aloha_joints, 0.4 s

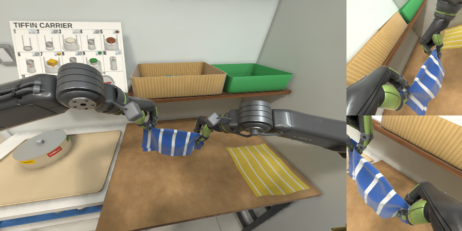R joints 97 66 -81 135 -109 66 -111, 413 -153 984, 5 27 -96, 98 17 10, 0, tips 15 38 125, 24 48 125, 5 48 126, -10 43 56, -22 42 51. L joints 110 38 -80 120 82 -69 45, 421 23 1061, 13 -6 -99, -73 67 -14, 0, tips 17 -44 122, 24 -57 125, 5 -52 124, -10 -43 56, -22 -42 51. Torso joints 329. Base. Head -9 34. Camera 109 -14 1316, 81 -12 -57, -15 -99 0
[1.912, 0.670, -1.401, 2.089, 1.431, -1.206, 0.784, 0.00, 0.017, -0.044, 0.122, 0.024, -0.057, 0.125, 0.005, -0.052, 0.124, -0.010, -0.043, 0.056, -0.022, -0.042, 0.051, 1.702, 1.157, -1.422, 2.354, -1.898, 1.153, -1.943, 0.00, 0.015, 0.038, 0.125, 0.024, 0.048, 0.125, 0.005, 0.048, 0.126, -0.010, 0.043, 0.056, -0.022, 0.042, 0.051, 0.329, 0.000, 0.000, 0.000, -0.150, 0.602]

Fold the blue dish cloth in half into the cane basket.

[1.951, 0.632, -1.432, 2.132, 1.326, -1.308, 1.058, 0.00, 0.017, -0.056, 0.117, 0.022, -0.049, 0.122, 0.006, -0.047, 0.121, -0.010, -0.043, 0.056, -0.022, -0.042, 0.051, 1.792, 1.118, -1.442, 2.354, -1.910, 1.253, -1.926, 0.00, 0.017, 0.060, 0.117, 0.021, 0.041, 0.122, 0.005, 0.038, 0.120, -0.010, 0.043, 0.055, -0.021, 0.042, 0.051, 0.329, 0.000, 0.000, 0.000, -0.150, 0.602]
